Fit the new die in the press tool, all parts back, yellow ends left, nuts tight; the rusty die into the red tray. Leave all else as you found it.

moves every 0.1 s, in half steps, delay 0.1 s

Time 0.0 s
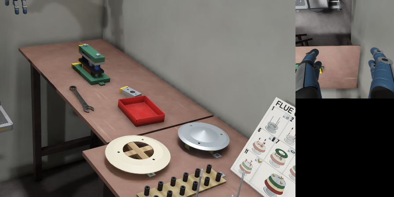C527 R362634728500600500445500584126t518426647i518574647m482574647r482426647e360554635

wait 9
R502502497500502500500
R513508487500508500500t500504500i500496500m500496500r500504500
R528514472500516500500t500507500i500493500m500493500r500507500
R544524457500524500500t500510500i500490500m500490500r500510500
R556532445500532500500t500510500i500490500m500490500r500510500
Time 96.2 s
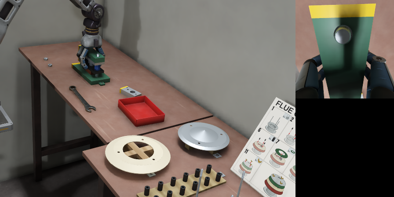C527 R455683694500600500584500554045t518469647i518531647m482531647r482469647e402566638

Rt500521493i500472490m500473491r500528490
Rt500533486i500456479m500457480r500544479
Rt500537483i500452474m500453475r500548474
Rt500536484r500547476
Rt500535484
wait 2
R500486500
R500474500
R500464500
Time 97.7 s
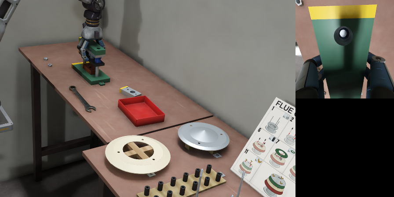C527 R455671694500600500584500554041t518472646i518529646m482529646r482472646e399563635

R502430501
R498428499
R487434495
R473444491
R454462484
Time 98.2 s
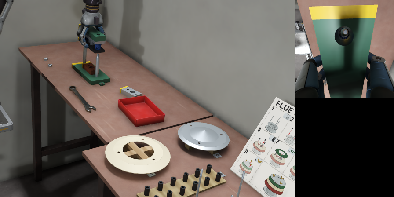C527 R454656693500600500584500554041t518472646i518529646m482529646r482472646e394559630

R441478479
R433486476
R433486476
R433486476
R434488475
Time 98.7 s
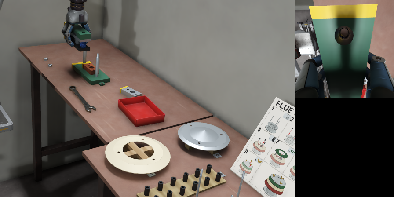C527 R437655687501600500584499554041t518472646i518529646m482529646r482472646e383553622

R437500477
R445514479
R462534486
R479546492
R492554498
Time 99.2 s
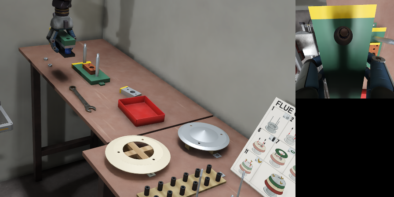C527 R423663682501600500584499554041t518472646i518529646m482529646r482472646e376550617

R497554498
R498554499
R499552497
R501548498
R498540499
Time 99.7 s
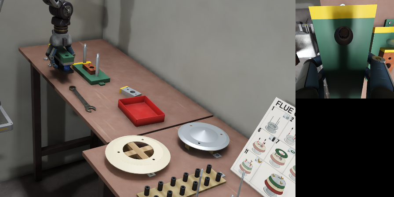C527 R423682682500600500584500554041t518472646i518529646m482529646r482472646e382554626

R498524499
R498508499
R500502500
R500502500
R500502500
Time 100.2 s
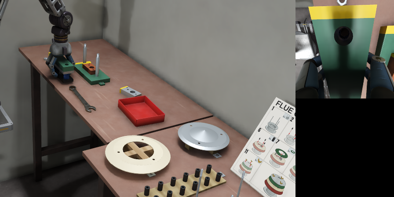C527 R423692682500600500584500554041t518472646i518529646m482529646r482472646e386557632

R499512497t500527489i500462483m500463484r500537483
R499510497t500510498i500486497m500486497r500514497
R498512499t500499500i500500501m500500501r500500501
Ri500501500m500501500r500500501
Ri500501500r500499501
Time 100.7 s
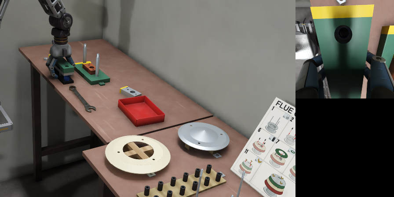C527 R423693682501600500584499554044t518470647i518530646m482530646r482471646e387558633

R498512496t500500499i500501500m500501500
Rt500498500i500503501m500502500r500497501
Rt500494500i500507500m500507500r500491500
Rt500490500i500512500m500512500r500486500
Rt500492500i500514500m500513500r500484500
R498500496t500494500i500513500m500512500r500485500
R498478496m500509500r500487500
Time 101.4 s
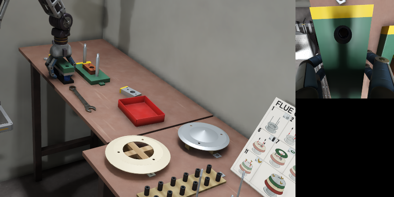C527 R423693682501600501584499554062t518461646i518538646m482539646r482463645e387558633

R497446498t500500501i500501500m500500501r500497500
R498416499i500496501m500495501r500504501
R504402500t500501500i500495500r500506501
R511400504m500496500r500505501
R534424513t500503500i500498500r500502500
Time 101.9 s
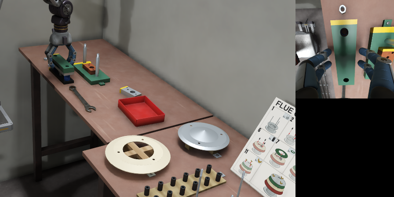C527 R423679682501600500584499554069t518459647i518544647m482543647r482455646e381553624

R571462526t500504500i500495500m500496499r500504500
R596498534t500503500i500495500m500495500r500505500
R601514537t500514497i500478496m500478496r500522496
R596526534t500501500i500498500m500498500r500502500
R588536531i500503501
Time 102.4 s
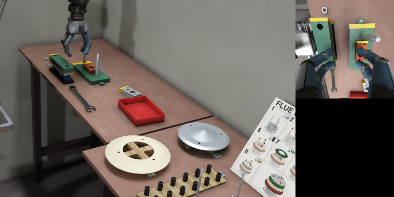C527 R442667689500600500584500554053t518466646i518534646m482534646r482465646e389556628

R564540522r500492502
R529542510
R506532501t500499500r500499500
R498516499
hold
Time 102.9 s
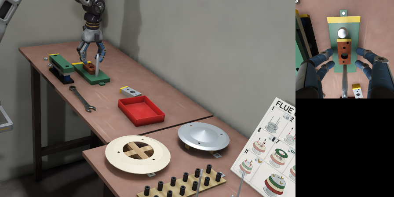C527 R456677694500600500584500554057t518464647i518537647m482536646r482464647e400564637

hold
hold
R500518500
R500538500t500502500i500498500m500498500r500502500
R500542500t500505500i500495500m500495500r500505500
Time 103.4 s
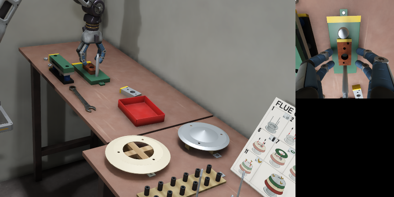C527 R455679694500600500584500554057t518464647i518537647m482536646r482463647e401565637

R500534500
R500520500t500505500i500495500m500495500r500505500
R500508500t500505500i500495500m500495500r500505500
Rt500505500i500495500m500495500r500505500
Rt500505500i500495500m500495500r500505500
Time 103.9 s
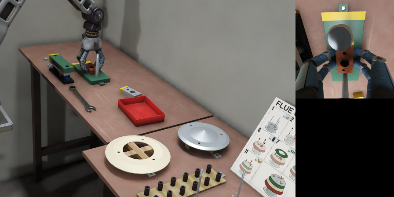C527 R455686694500600500584500554045t518470647i518531647m482530646r482469647e403567640

Rt501500500i500494500m500495500r500505500
Rt500502500i500498500m500499500r500502500
Rt500510497i500486496m500487496r500514496
Rt500520493i500474490m500475491r500526490
Rt500525490i500467485m500467486r500534485
R500498500t500524491i500467486r500533486
Rr500532487
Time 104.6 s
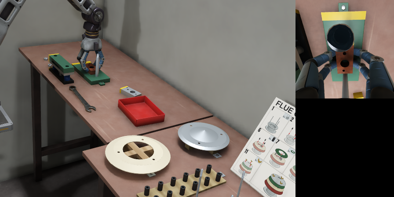C527 R455686694500600500584500554036t518474646i518526646m482526646r482474646e403567640

hold
R500496500
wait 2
R500482500
R500468500
R500458500
R505448503
R520436514
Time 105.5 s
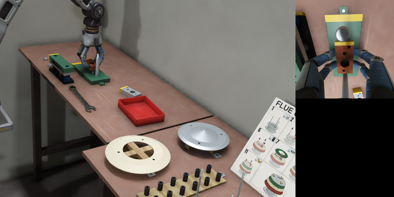C527 R455681694500600500584500554036t518474646i518526646m482526646r482474646e401565638

R541434524
R568456526500496500500
R586480516500488500500
R580488475500478500500
R563484433500468500500
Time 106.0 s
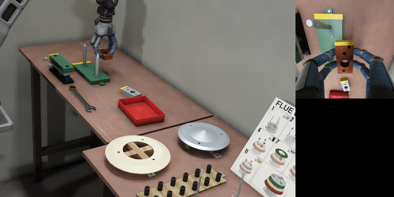C527 R469669699500600500582500558036t518474646i518526646m482526646r482474646e407569639

R551482410500464500500
R546484406500462500500
R544482405501462498500
R544484405500464500500
R544482405498464499500
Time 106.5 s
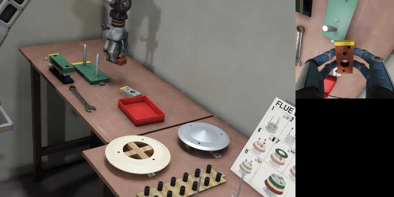C527 R486665674500600500556500583036t518474646i518526646m482526646r482474646e411567628

R544482405498462499500
R544482405500462500500
R546484406500464500500
R546484406500464500500
R544484405500462500500
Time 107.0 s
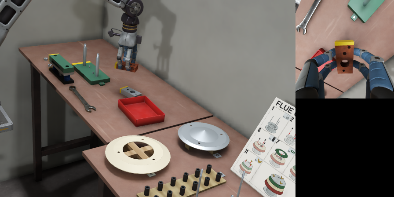C527 R497661650500600500527500596036t518474646i518526646m482526646r482474646e415565617

R545482404498462499500
R546484406498462499500
R546488406500462500500
R544494405501460498500
R541514411500456500500
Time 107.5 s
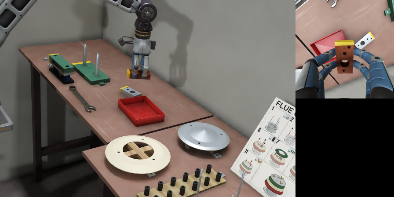C527 R511658622500600501488499599036t518474646i518526646m482526646r482474646e421567606

R536536424498452499500
R523564453498456499500
R508578482498464499500
R501570498500476500500
R497544501501488498500
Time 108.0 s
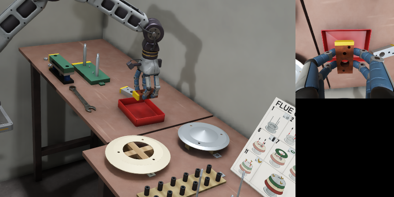C527 R518673608500600500451500587036t518474646i518526646m482526646r482474646e430574600

R497520501
R500504500
hold
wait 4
R499498502
hold
